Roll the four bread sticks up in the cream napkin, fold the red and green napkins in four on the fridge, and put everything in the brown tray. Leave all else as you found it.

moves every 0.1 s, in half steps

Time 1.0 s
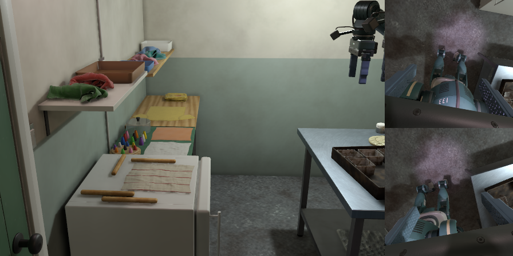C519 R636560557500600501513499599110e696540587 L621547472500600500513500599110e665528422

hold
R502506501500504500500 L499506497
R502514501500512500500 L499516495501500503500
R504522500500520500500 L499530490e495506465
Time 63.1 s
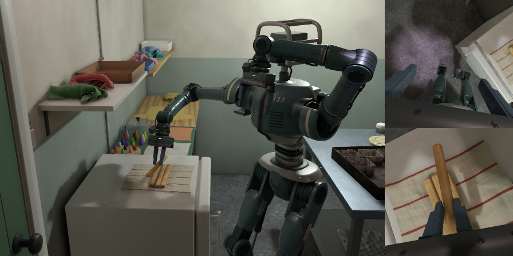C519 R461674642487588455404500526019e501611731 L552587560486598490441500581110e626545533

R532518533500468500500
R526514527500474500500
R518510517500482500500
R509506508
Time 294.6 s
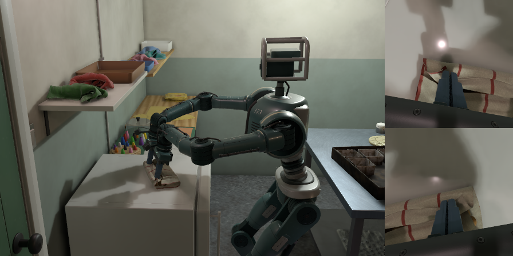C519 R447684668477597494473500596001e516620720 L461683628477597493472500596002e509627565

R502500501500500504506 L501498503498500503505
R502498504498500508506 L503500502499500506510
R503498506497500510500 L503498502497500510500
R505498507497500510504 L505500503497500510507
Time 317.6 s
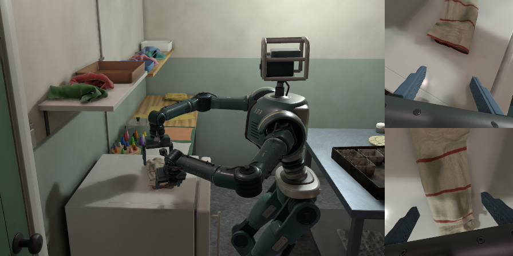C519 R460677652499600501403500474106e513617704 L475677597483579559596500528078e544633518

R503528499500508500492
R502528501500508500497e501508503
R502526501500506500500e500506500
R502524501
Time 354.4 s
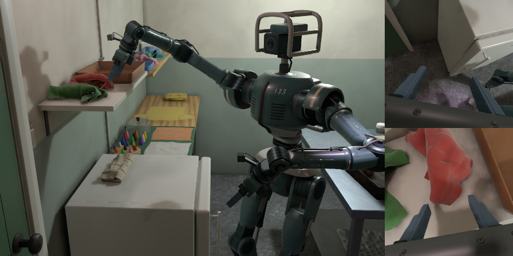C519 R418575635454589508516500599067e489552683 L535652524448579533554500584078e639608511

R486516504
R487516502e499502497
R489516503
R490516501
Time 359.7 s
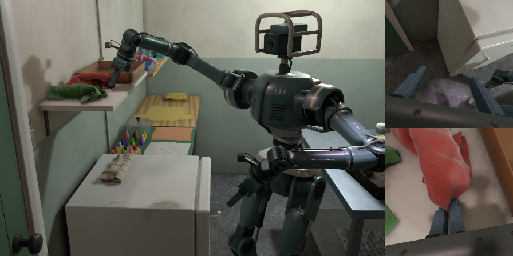C519 R416582635455589508516500599005e488555684 L535652524448579533554500584078e639608511

hold
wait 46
R500500500500500500497
hold
hold
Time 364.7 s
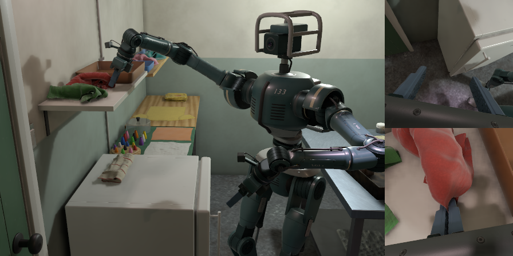C519 R416582635455589508516500599002e488555684 L535652524448579533554500584078e639608511

hold
hold
R500500500500500500497
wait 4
R505490499
R512478500
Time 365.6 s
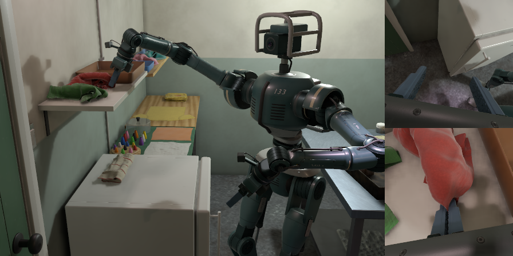C519 R416581635455589508516500599002e488555684 L535652524448579533554500584078e639608511

R521464500
R528458500
R534456501
R538456502502498501500e517474507
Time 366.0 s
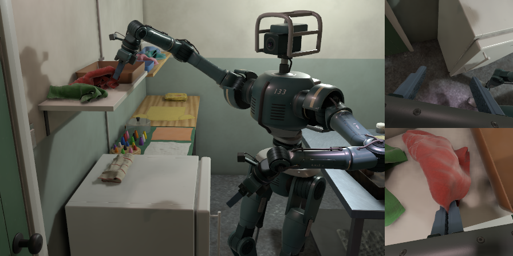C519 R422573635455589507516500599002e490552685 L535652524448579533554500584078e639608511

R545452503504494500500
R551448504506490501500
R556450507508488502500
R561454510508488502500
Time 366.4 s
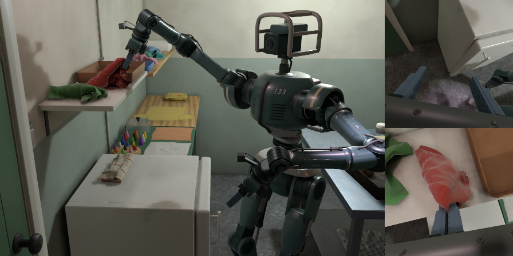C519 R432562636453588508509496600002e494546688 L535652524448579533554500584078e639608511

R563462511508488502500
R561472510508488502500
R557486510511482502500e518490529
R554496511513476501500
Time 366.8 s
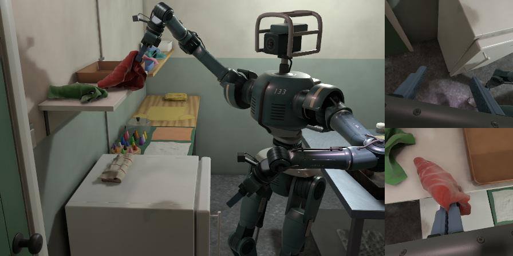C519 R445556638450586508498490599002e498544694 L535652524448579533554500584078e639608511

R551500511516472500500
R551502511517470498500
R553504512517468498500
R552506514517468498500
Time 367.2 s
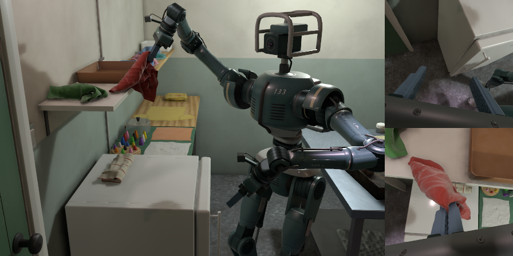C519 R457556641448585507476478595002e500545701 L535652524448579533554500584078e639608511

R549506515519468499500
R547510514517468498500
R538508511514476499500e508502521
R525506508510484499500
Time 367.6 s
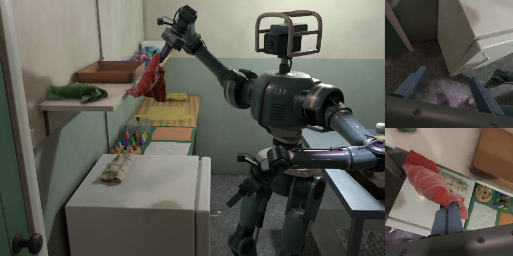C519 R466558644447584505457467584002e501546706 L535652524448579533554500584078e639608511

R514504504505492499500
hold
hold
hold
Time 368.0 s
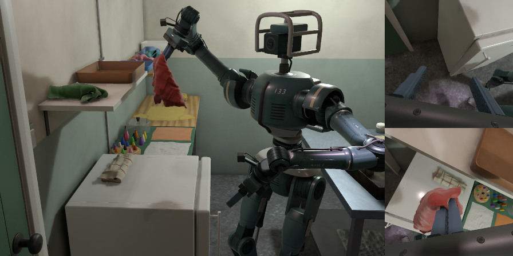C519 R468558644447585505453466581002e501546707 L535652524448579533554500584078e639608511

hold
hold
R498500499500498500500
hold
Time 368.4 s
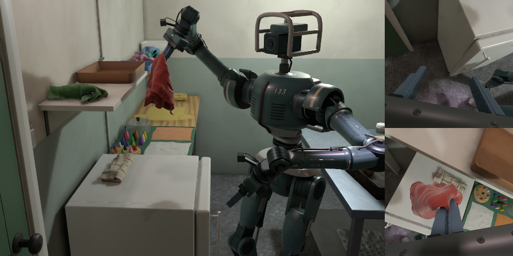C519 R468558644447585505453466581002e501546707 L535652524448579533554500584078e639608511

hold
hold
hold
hold
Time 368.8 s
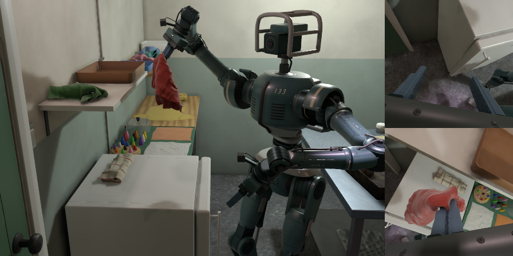C519 R468558644447585505453466581002e501546707 L535652524448579533554500584078e639608511

hold
hold
hold
hold
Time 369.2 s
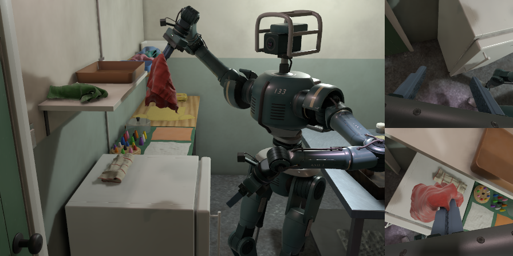C519 R468558644447585505453466581002e501546707 L535652524448579533554500584078e639608511

hold
hold
hold
hold
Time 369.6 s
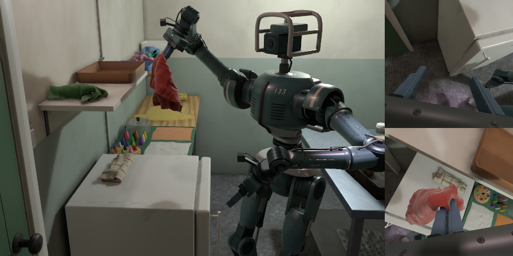C519 R468558644447585505453466581002e501546707 L535652524448579533554500584078e639608511

hold
hold
hold
hold
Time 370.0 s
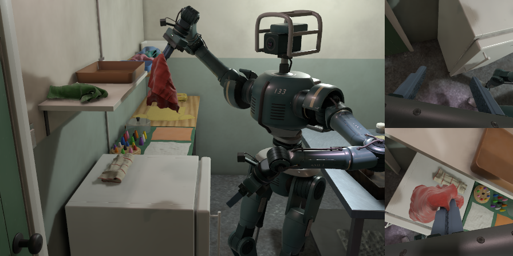C519 R468558644447585505453466581002e501546707 L535652524448579533554500584078e639608511

hold
hold
hold
hold
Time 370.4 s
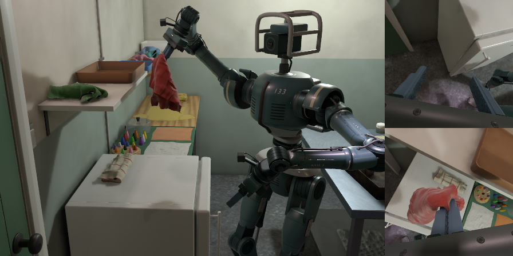C519 R468558644447585505453466581002e501546707 L535652524448579533554500584078e639608511

hold
hold
hold
hold
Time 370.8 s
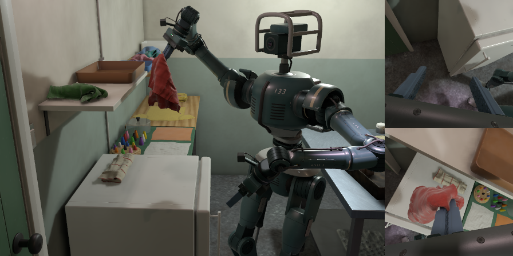C519 R468558644447585505453466581002e501546707 L535652524448579533554500584078e639608511

hold
hold
hold
hold
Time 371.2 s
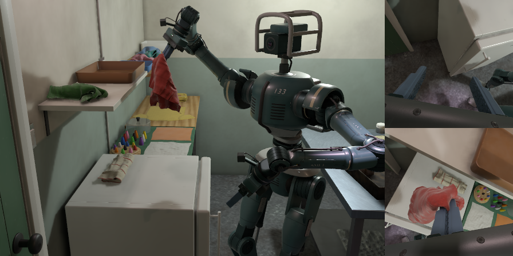C519 R468558644447585505453466581002e501546707 L535652524448579533554500584078e639608511

hold
hold
hold
hold
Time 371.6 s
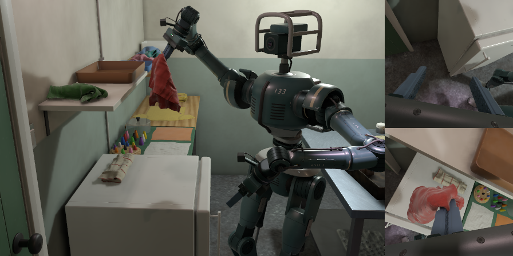C519 R468558644447585505453466581002e501546707 L535652524448579533554500584078e639608511

hold
hold
hold
hold
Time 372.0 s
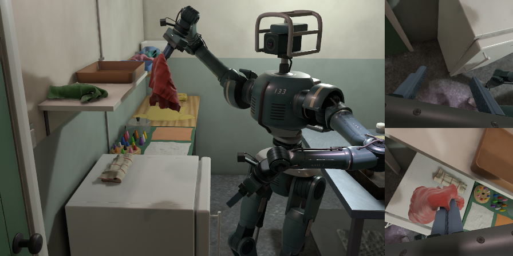C519 R468558644447585505453466581002e501546707 L535652524448579533554500584078e639608511

R501500498
R500500496 B500500499
R501500494 B500500497
R500500493500498500500 B500500495
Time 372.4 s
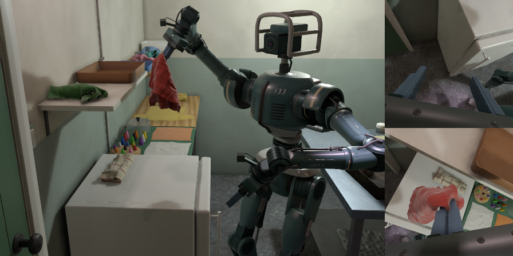C519 R468558644447585505453466581002e501546707 L534652524448579533554500584078e638608511

R499500490 B500500494
R500500488500496500500 B500500493
R500500484500496500500 B500500492
R499500481500496500500 B500500491
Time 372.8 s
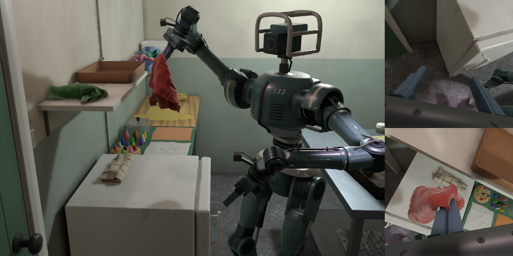C519 R468558644447585505453466581002e502545707 L532652526449579534556500583078e635608510

R499500481500496500500 B500500490
R500500479500494500500 B500500489
R500500477500494500500 B500500488
R499500474500494500500 B500500486
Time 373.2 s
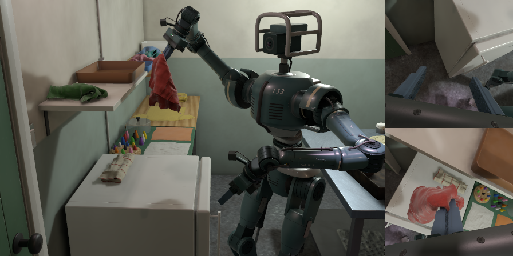C519 R468558644447585505453466581002e504544707 L528652528450579536558500581078e631608509

R500500472500494500500 B500500485
R498500471500494500500 B500500484
R499500469500492500500 B500500483
R500500468500492500500 B500500482
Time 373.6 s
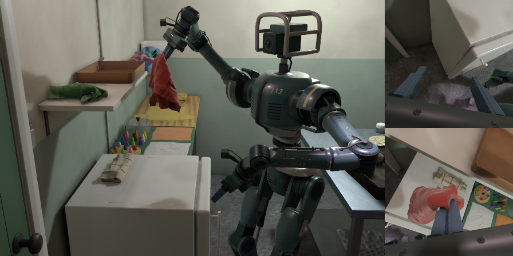C519 R468558644447585505453466581002e506543708 L523652532452579538562500578078e625608508

R500502465500492500500e501488478 B500500482
R498502464500492500500 B500500481
R499500462500492500500 B500500479
R500500461500492500500 B500500479
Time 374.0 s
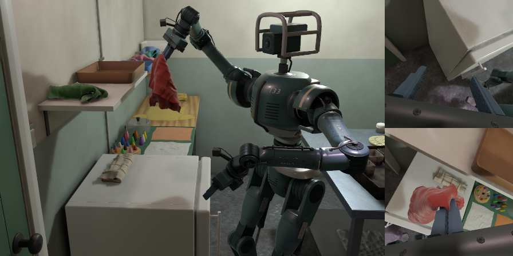C519 R468558644447585505453466581002e510541708 L517652536454579541567500575078e617608507

R500500461500490500500 B500500479
R499500458500490500500 B500500477
R500500456499490502500 B500500476
R500500456500490500500 B500500476
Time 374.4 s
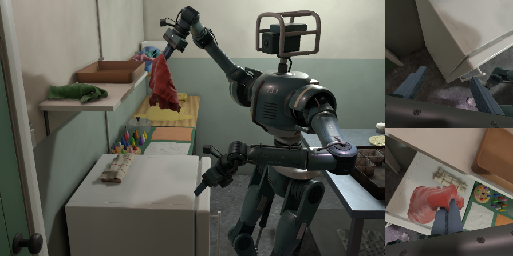C519 R468558644447584505453465581002e513539708 L510652542457579544572500570078e608608506

R499500458500490500500 B500500477
R499500455500490500500e499490469 B500500476
R499500455500490500500 B500500476
R501500454500490500500 B500500475
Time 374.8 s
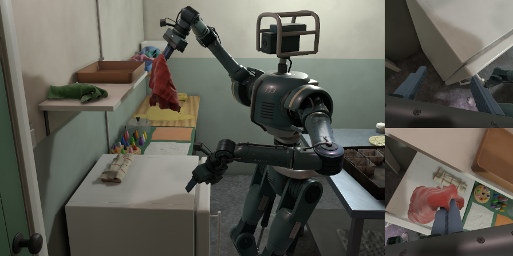C519 R468558644447585505453465581002e517538707 L503652549460579547576500565078e599608505

R501502454500490500500 B500500475
R500500453500490500500 B500500475
R500500453500490500500 B500500475
R500502453500490500500 B500500475
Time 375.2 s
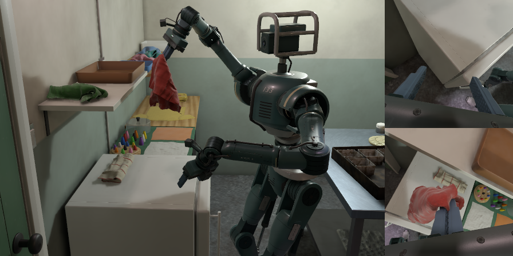C519 R468558644447585506453465581002e521537706 L497652557464579550581500559078e589608506

R500500453499488502500 B500500475
R500500453500488500500e497494470 B500500475
R500500456498490499500e498494468 B500500475
R499500455500490500500e498496468 B500500475
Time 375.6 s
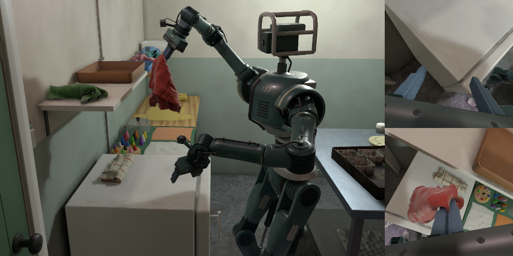C519 R468558644447585505453466581002e525536705 L491652565468579553585500552078e579608507

R499500455500490500500 B500500476
R500500456500490500500 B500500477
R500500456500490500500 B500500477
R499502458500490500500 B500500477
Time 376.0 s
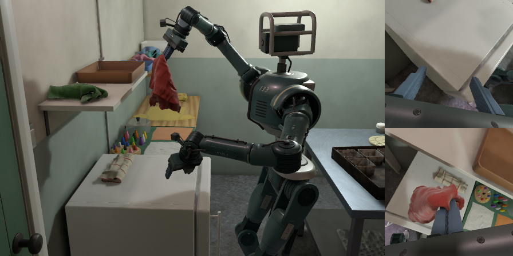C519 R468558643447585505452465581002e528536704 L486652573472579555589500546078e569608509

R500502461500492500500 B500500478
R500500461500492500500 B500500478
R499498462500492500500 B500500479
R499500462500492500500 B500500480
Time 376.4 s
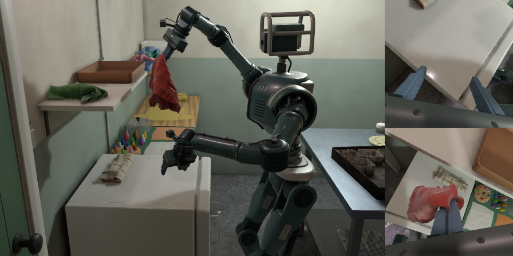C519 R468558644447585505453465581002e531537702 L482652580475579557592500540078e561608511

R501502463499492502500 B500500480
R500500465499492502500e501498478 B500500481
R499500469500492500500e500498477 B500500482
R499500469500492500500e497500477 B500500483
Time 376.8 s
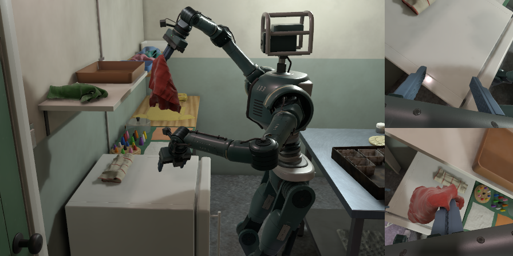C519 R468558644447584505453465581002e534537701 L479652587478579558594500535078e553608514

R498500471500494500500e496500479 B500500485
R499500474500494500500 B500500486
R501500475500494500500 B500500486
R500500477500494500500 B500500487
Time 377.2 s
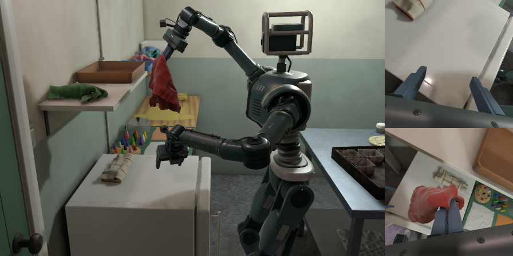C519 R468558644447584505453465581002e535537700 L476652593481579559595500531078e548608516

R499500478 B500500489
R499500481500496500500 B500500490
R500500484500496500500 B500500491
R501500487500496500500 B500500492
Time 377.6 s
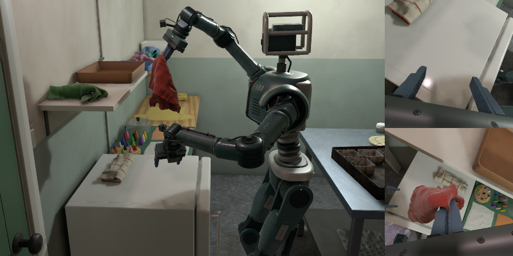C519 R468558644447585505453466581002e537537699 L475652596483579559596500528078e544608518

R500500488 B500500494
R499500490500498500500 B500500495
R500500493 B500500496
R500500496 B500500497
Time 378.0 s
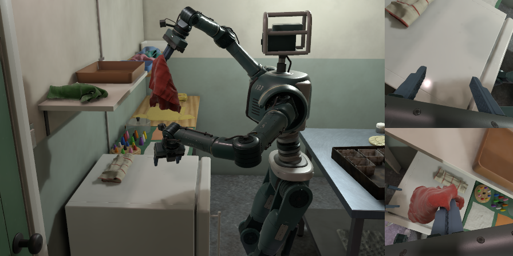C519 R468558644447585505453466581002e537538698 L474652599484579560597500526078e542608519

hold
hold
hold
L501492498506502501500
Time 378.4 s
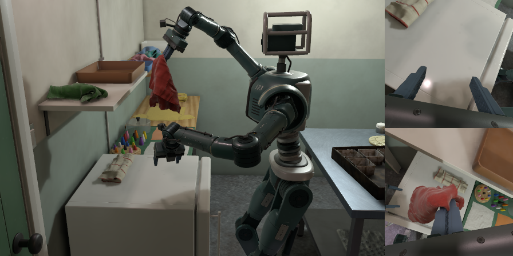C519 R468558644447585505453466581002e537538698 L474652599484578560597500526078e542608519

L503484495515504502500
L503474490526504504500
L504468489529504506500
L504464489531506507500
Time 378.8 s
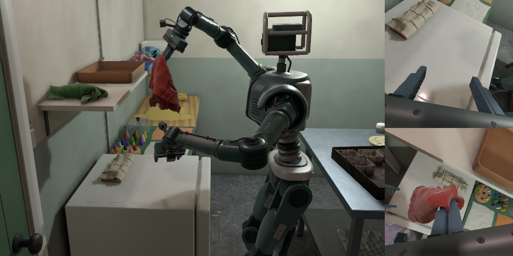C519 R468558644447585505453466581002e537538698 L475646597484566574597499522078e547608516

L504464489534506506500
L504464489534506506500
L504464486532506505500
L505464487532506505500
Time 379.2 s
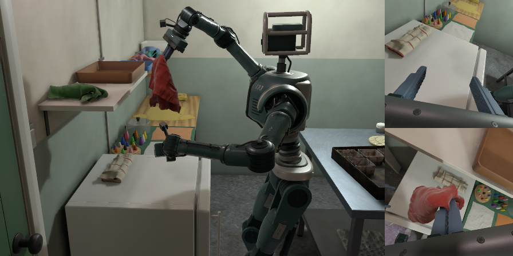C519 R468558644447585505453466581002e537538698 L476638594486545588598498517078e552610514

L505464487532506505500
L505464487533506508500
L505464487533506508500
L505462484532506505500
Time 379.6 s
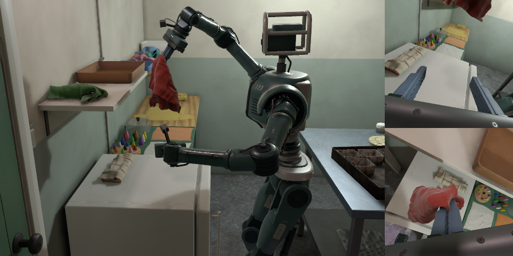C519 R468558644447585505453466581002e537538698 L477630591488522597599499512078e555612513

L505464487532508505500e506528506
L504472489525506505500e505530507
L503482490517502503500e503524506
L502488497509502501500
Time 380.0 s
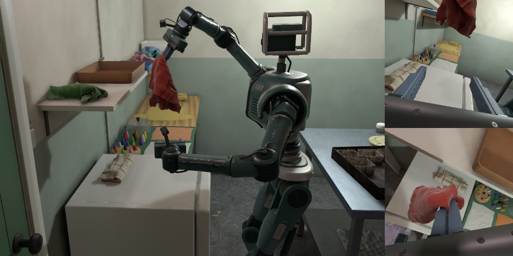C519 R468558644447585505453466581002e537538698 L478625589491505599600500509078e556617514

hold
L500500500
hold
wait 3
L499502502
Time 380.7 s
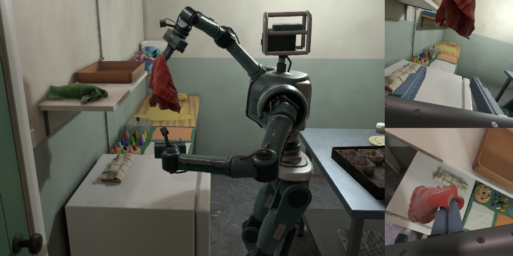C519 R468558644447585505453466581002e537538698 L478625589491505600600500509078e556618514

hold
hold
hold
R503504502504496498500
R505508503506490494500
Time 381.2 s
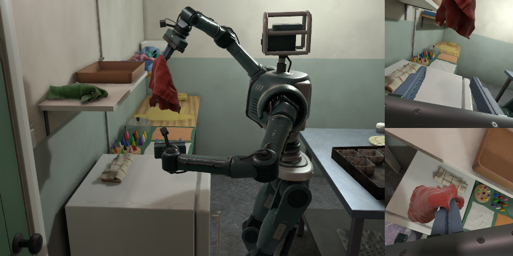C519 R468558644447585506452465581002e537538698 L478625589491505600600500509078e556618514

R508512507510486492500
R511516509512482488500
R513516510513482486500
R511516509514482488500
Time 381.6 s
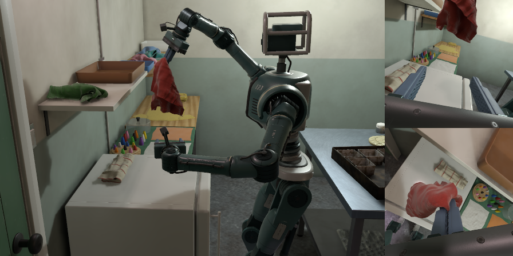C519 R470562646453588506440463571002e536539699 L478625589491505600600500509078e556618514

R511516509514480488500
R511518509514480488500
R512516512513482486500
R513516510513482486500
